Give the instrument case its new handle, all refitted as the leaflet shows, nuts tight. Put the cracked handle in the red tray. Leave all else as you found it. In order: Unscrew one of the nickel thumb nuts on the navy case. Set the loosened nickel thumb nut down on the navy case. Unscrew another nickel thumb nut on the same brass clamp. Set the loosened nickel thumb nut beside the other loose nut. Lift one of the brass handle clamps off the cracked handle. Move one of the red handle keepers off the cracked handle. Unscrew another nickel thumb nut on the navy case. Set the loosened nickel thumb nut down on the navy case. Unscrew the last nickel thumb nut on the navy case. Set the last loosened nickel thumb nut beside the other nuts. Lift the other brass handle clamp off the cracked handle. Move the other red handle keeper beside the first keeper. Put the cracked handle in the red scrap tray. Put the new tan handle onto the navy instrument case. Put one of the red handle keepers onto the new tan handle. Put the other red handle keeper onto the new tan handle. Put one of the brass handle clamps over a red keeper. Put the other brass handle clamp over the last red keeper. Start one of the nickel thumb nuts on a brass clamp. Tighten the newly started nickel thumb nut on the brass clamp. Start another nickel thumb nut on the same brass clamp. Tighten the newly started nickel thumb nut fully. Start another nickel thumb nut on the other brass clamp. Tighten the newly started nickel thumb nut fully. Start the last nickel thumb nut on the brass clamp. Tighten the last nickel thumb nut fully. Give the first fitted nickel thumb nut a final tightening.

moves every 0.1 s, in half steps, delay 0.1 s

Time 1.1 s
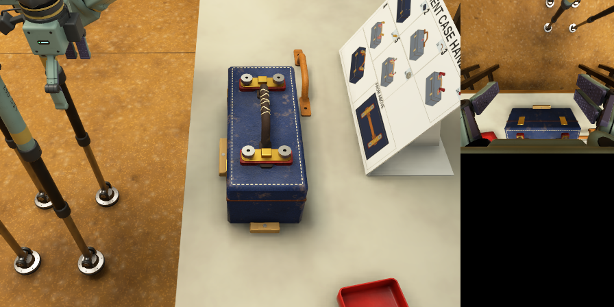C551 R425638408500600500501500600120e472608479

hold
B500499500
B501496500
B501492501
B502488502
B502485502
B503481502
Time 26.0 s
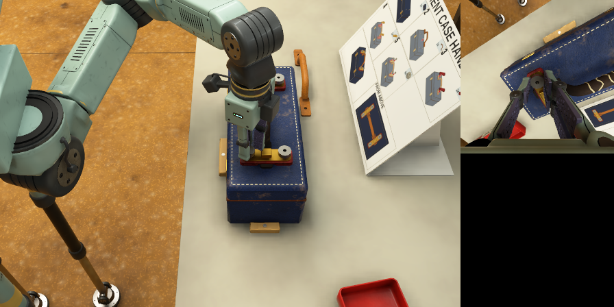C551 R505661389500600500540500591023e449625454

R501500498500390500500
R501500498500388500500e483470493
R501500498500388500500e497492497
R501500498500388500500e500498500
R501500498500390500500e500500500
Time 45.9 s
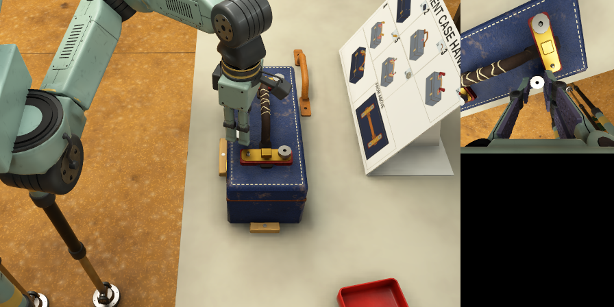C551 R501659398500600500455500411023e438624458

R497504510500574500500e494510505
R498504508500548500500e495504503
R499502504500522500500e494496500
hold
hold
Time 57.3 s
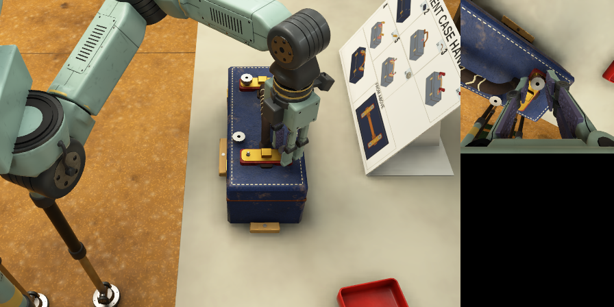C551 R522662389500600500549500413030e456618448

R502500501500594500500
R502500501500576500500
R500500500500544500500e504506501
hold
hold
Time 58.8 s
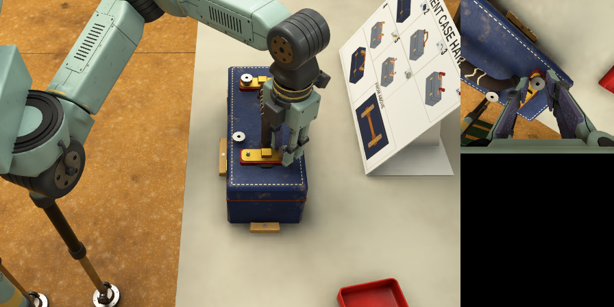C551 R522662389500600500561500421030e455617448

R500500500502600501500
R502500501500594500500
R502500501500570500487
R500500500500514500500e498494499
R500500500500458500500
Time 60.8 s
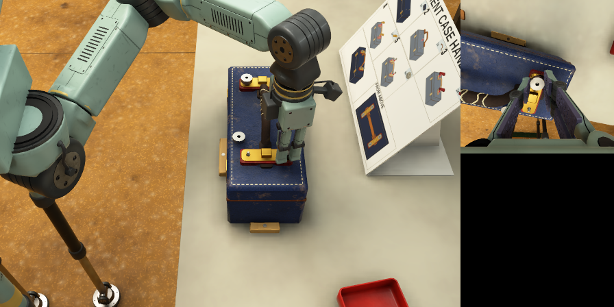C551 R522662388500600500534500406023e457620448

R500500500502428501510e500498500
R500500500500484500507
R500500500500542500500
R499500502502584501500e519538506
R500500500500600500500
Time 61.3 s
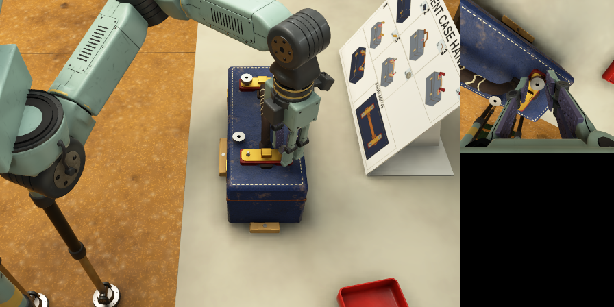C551 R522662389500600500549500413030e456619448

R502502501500594500500e510520503
R500500500500570500488e496492499
R498498499500516500500
R500500500500458500500
R500500500500416500500
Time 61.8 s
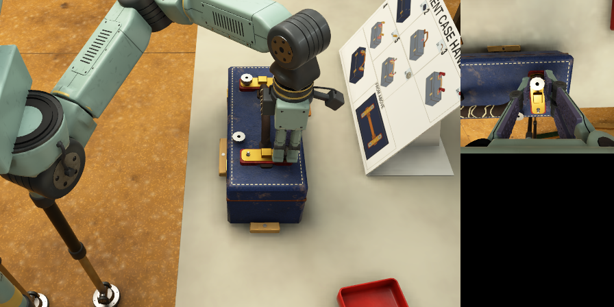C551 R522662388500600500500500400023e458623449

R500500500500398500500
R500500500500408500494e491478495
R500500500502428501510e502502501
R500500500502486501507
R500500500500544500500
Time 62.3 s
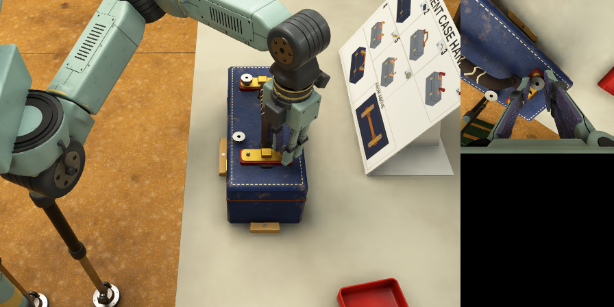C551 R522662388500600500568500426026e455617448

R499500502500584500500
R500500500500598500500
R502500501500594500500
R502500501500570500488e502502501
R500500500500514500500
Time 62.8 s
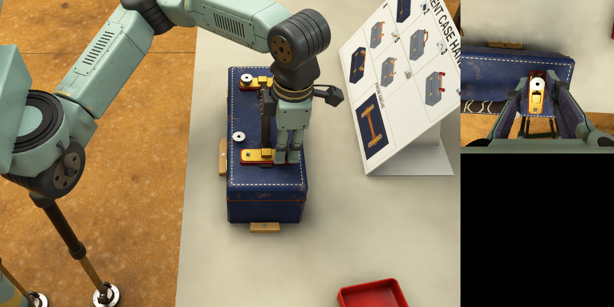C551 R522662389500600500499500400029e459625449

R498500499500456500500
R498500499500416500500
R498500499500400500500
R498500499500406500495e487474494
R498500499500428500510e499496498
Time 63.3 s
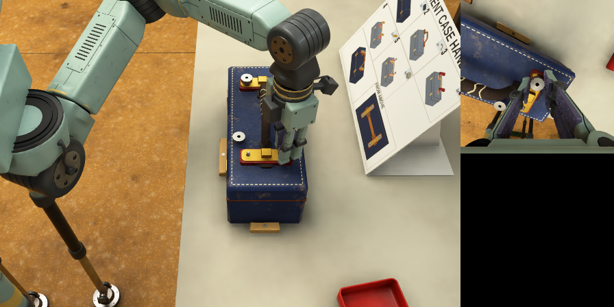C551 R522662389500600500551500414023e455617448

R498500499500486500507
R498500499500542500500
R500500500500582500500
R502502501499600502500
R502500501500594500500
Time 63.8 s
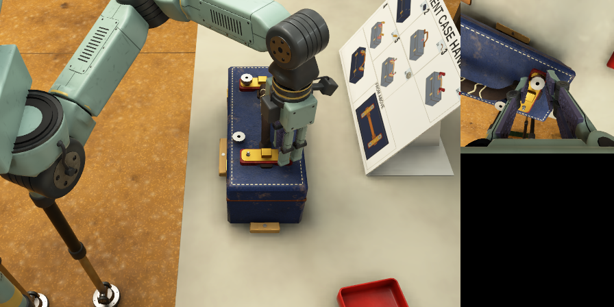C551 R522662388500600500532500405030e457621448

R500500500500572500488
R500500500502514501500e499492498
R500500500502458501500
R500500500500416500500
R500500500500400500500
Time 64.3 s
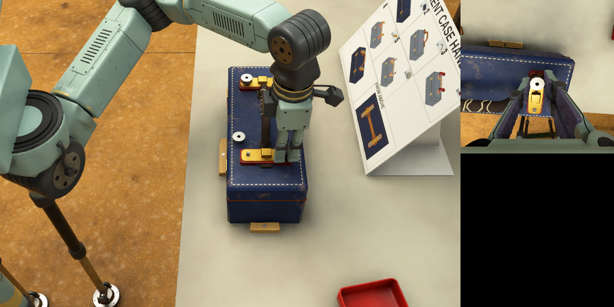C551 R522662388500600500515500401023e458623449

R500500500500406500494
R500500500500428500510e492486498
R500500500500484500507
R500500500500542500500
R500500500500582500500
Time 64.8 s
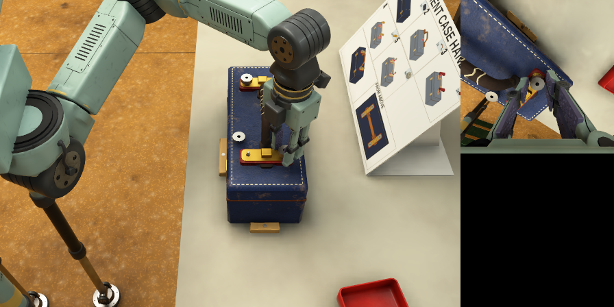C551 R522662388500600500561500421030e455618448

R500500500500600500500
R502500501501594498500
R502502501500576500500
R500500500502544501500e504504499
R500500500502516501500
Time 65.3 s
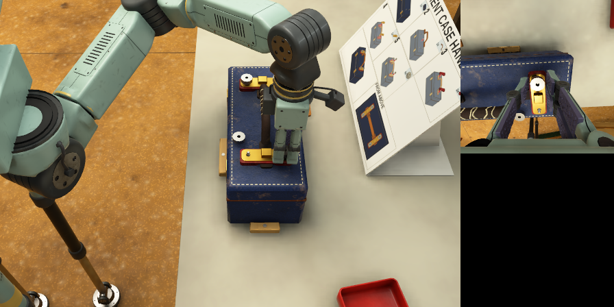C551 R522662389500600500489500401030e459626449

hold
hold
R500500500498470499488
R498500499500438500500
R498500499500412500500
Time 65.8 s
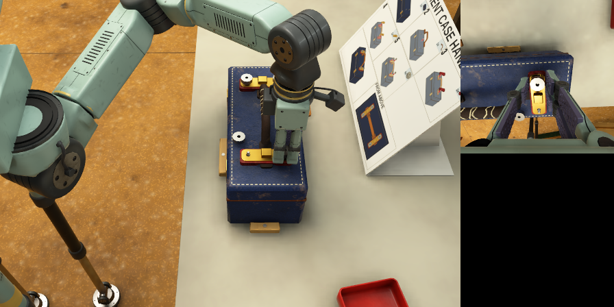C551 R522662389500600500501500400026e459624449

R500500500500400500500
R500500500500404500500
R500500500500428500507e490484497
R500496500500480500500
R500494500500530500500
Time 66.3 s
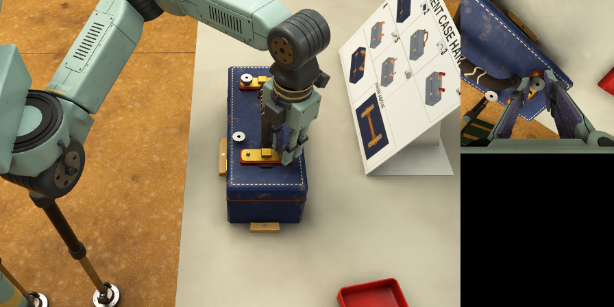C551 R522662389500600500568500427026e455616447

R500492500500574500500
R500492500500600500500e523542507
R500496500500610500500
R502500501500612500500e510518501
R500500500500614500500e504508499
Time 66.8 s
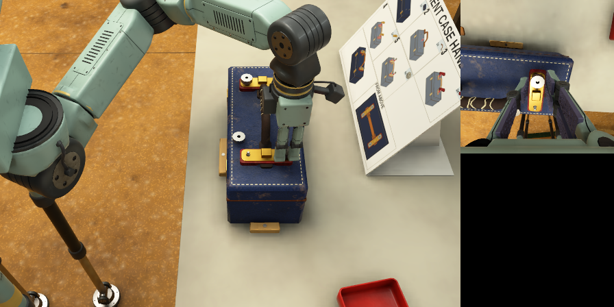C551 R522660389500600500496500400030e459624449

R500500500501612498500e498496499
R500502500500614500500e502504501
R500500500500614500500e501496498
R502500499500612500500e501496498
R500498500500614500500e496492499
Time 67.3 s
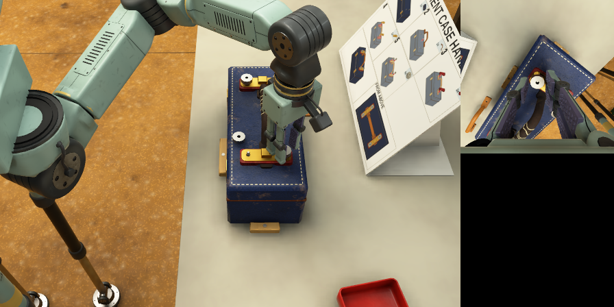C551 R522660388500600500412500452030e459625449

R500500500500614500500e500502500
R500500500500614500500e500498500
R501500498500612500500e502502501
R500500500500612500500e500498500
R500502500500612500500e502504501
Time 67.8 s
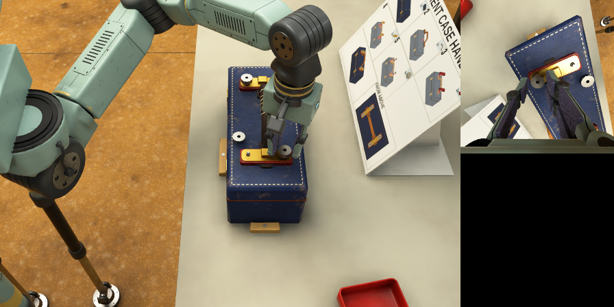C551 R522660388500600500415500552030e459624448

R500500500500614500500e498498499
R499500498500614500500e500502500
R498500499500614500500e498496499
R498500499500614500500
R500500500500608500500e512524502
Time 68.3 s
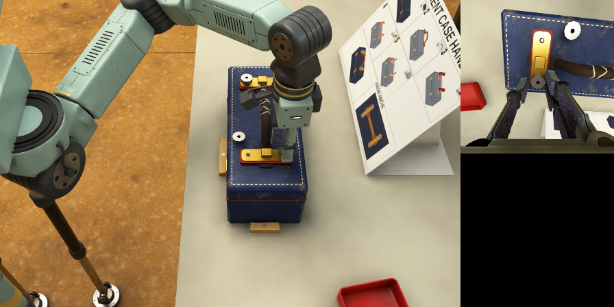C551 R522660388500600500502500600030e459624448

R500500500500588500500e502504501
R500500500500564500488e496490499
R500498500500536500500
R500500500
hold
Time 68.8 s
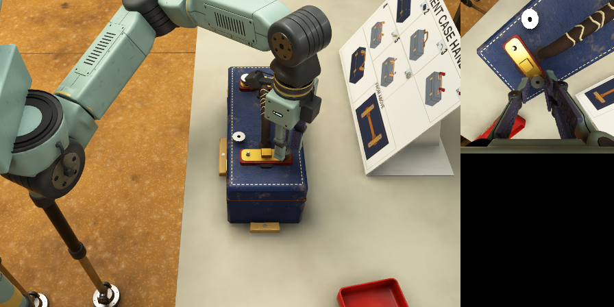C551 R522660388500600500558500581023e460626449

hold
hold
R500500500500500500494
hold
hold
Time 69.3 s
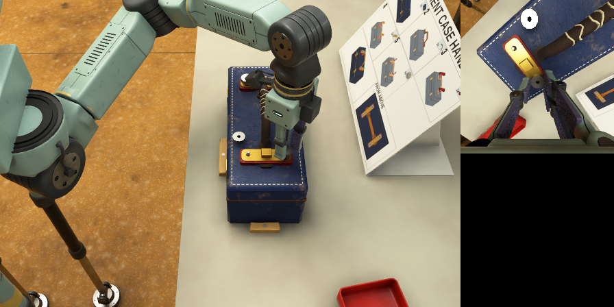C551 R522660388500600500558500581022e460626449

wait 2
R500500500500466500500
R500500500500430500500
R500500500500408500500
R500500500500396500500e477456493
R500500500500390500500
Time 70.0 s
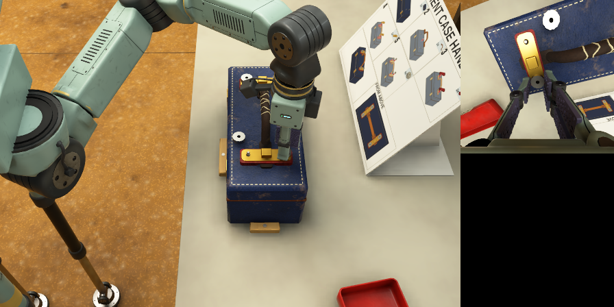C551 R522660388500600500519500598022e458622448

R500500500500390500500e492478493
R500500500500388500500e499494498
R500500500500388500500e502502499
R500500500500388500500e499494498
R500500500499388502500e500498500
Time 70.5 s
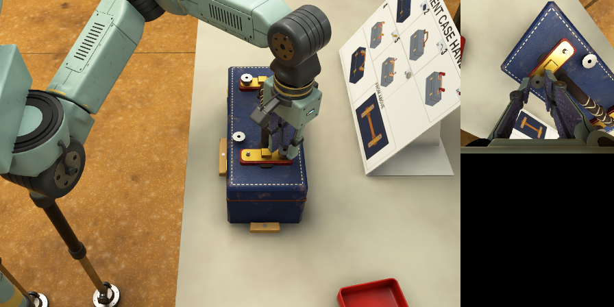C551 R522660388500600500427500568022e455616447

R500500500500388500500e504504501
R500500500500388500500e500500500
R500500500500390500500e498498499
R500500500500388500500e496496499
R500500500500390500500e501504502
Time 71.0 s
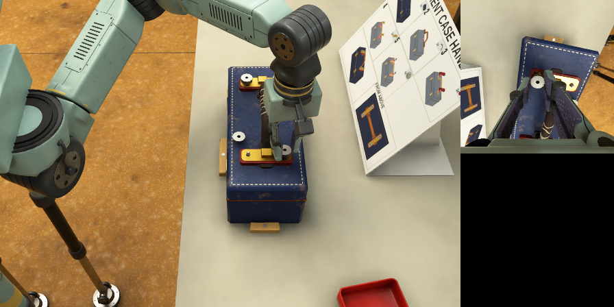C551 R522660389500600500404500472022e455616447

R500500500500390500500e499502502
R500500500500390500500e499502502
R500500500500388500500e496496499
R500500500500386500500e498498501
R500500500500390500500e499504502
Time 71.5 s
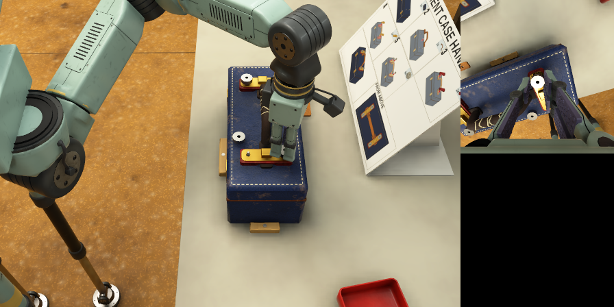C551 R522660389500600500474500403022e455615447

R500500500500388500500e498500501
R500500500500388500500e501504502
R500500500500390500500e499502502
R500500500500388500500e502504501
R500500500500390500500e498496499
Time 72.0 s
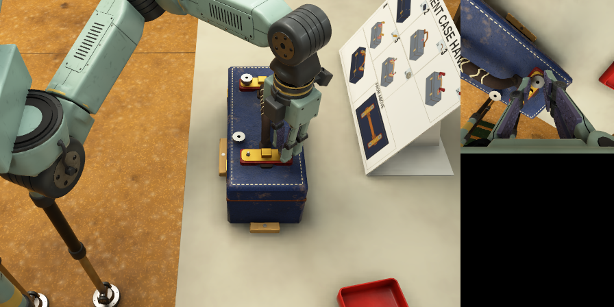C551 R522660389500600500569500428022e455616447

R500500500500388500500e498496499
R500500500500386500500e493484494
R500500500502390501500e497492497
R500500500502402501500e499494498
R500500500500420500510
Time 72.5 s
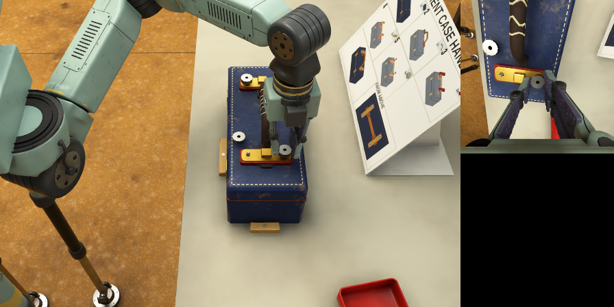C551 R522660388500600500598500522022e454614447

R500500500500452500507
hold
hold
R500500500500506500500
R500500500500534500500
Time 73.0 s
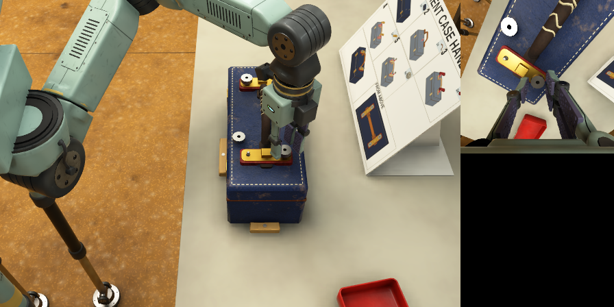C551 R522660388500600500582500557030e453612446

R500500500500566500500
R500500500500590500500
R500500500500606500500
R500502500500610500500e524550509
R501502502500612500500
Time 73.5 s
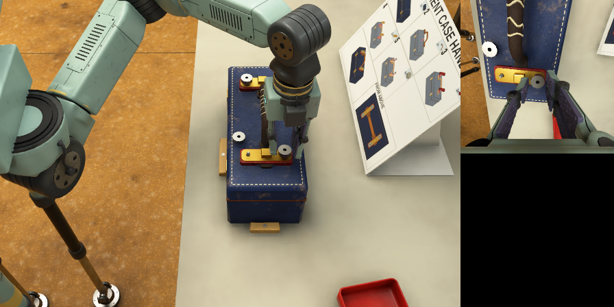C551 R522660388500600500600500499030e456618448

R500502500500612500500e510520503
R500502500500610500500e504506501
R500500500500612500500e498496499
R502502501500612500500
R501500502501610498500e498496499
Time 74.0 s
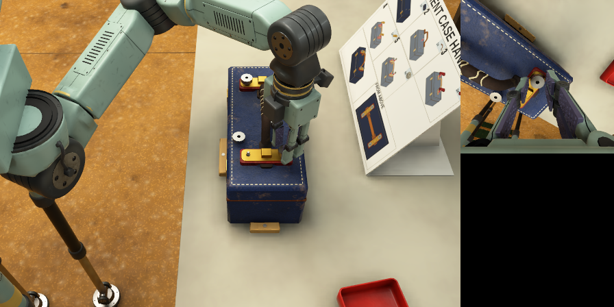C551 R522660388500600500550500413030e459624449

R500500500500612500500e500500500
R500498500500610500500e496492499
R502500501500612500500
R500500500500610500500e498494499
R501502498500610500500
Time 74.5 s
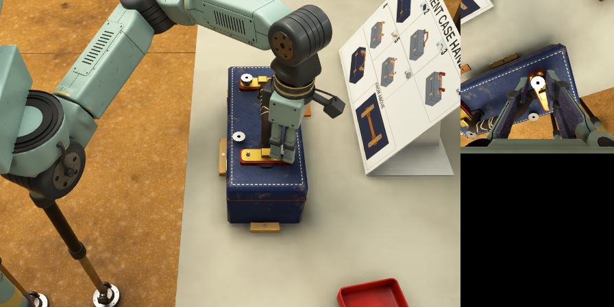C551 R522660389500600500452500412030e460625449

R500500500500612500500e498494499
R500500500500610500500e500502500
R500498500500610500500e496492499
R501500498500610500500e502504501
R500500500500610500500e498496499
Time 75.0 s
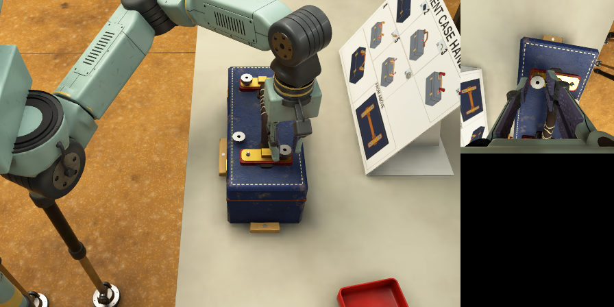C551 R522660388500600500400500496030e459624448

R500502500500612500500e502504501
R500500500500610500500e498496499
R499500498500612500500e502504501
R498500499500612500500e498496499
R500500500500610500500e502504501
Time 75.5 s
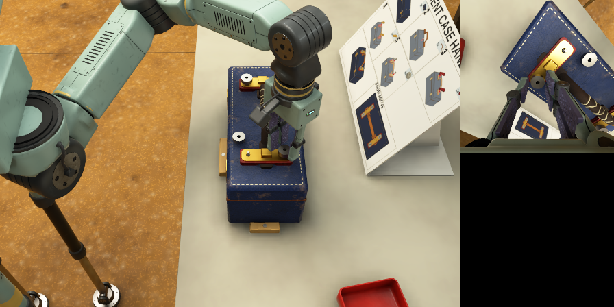C551 R522660388500600500445500583030e460625448

R500500500500612500500e498496499
R500500500500612500500e502504501
R499500502500600500500
R500500500500584500500
R501500498500548500500
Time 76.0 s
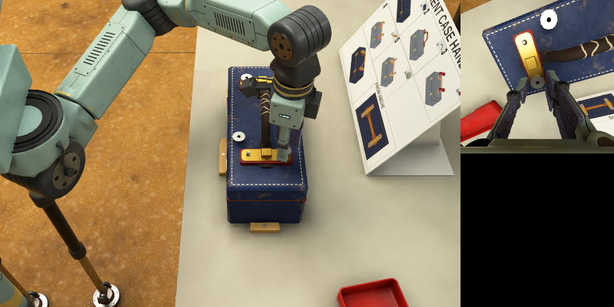C551 R522660388500600500539500592030e460626449

hold
R500500500500502500500
R500500500500500500488
hold
hold
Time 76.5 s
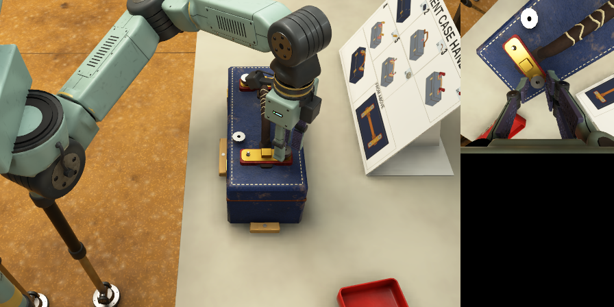C551 R522660388500600500558500581029e462629449

R498500499
hold
R498500499500500500494
hold
hold
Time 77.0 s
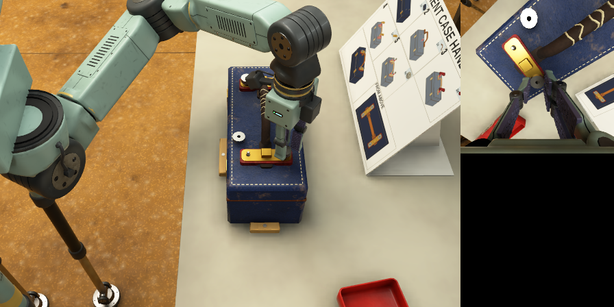C551 R522660388500600500558500581023e462629449

R498500499499466502500
R500500500499432502500
R500500500500408500500
R501500498500396500500e478456496
R501500498500390500500
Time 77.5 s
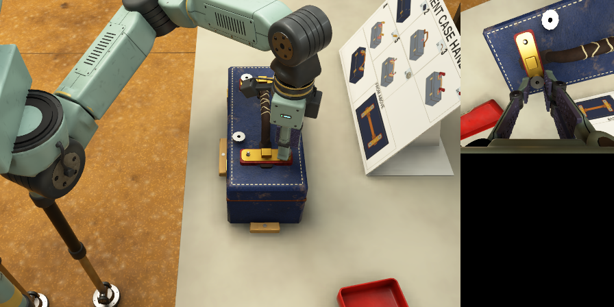C551 R522660388500600500520500598023e460625449

R501500498500386500500
R501500498500388500500e488472492
R500500500500388500500e493484496
R500500500500390500500e502504501
R500500500500388500500
